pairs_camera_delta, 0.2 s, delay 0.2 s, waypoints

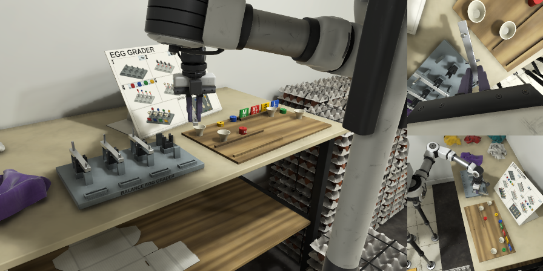R -26 -52 916, 0 92 39, 99 -5 13, 13. Base. Camera 423, 1 -92 -39

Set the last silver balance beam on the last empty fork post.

position x=-32 y=+6 z=-23 rotation rx=-0.1 ry=-15.9 rz=-6.8 grip=-5 | base forward=+1 left=+0 turn_left=+0.0
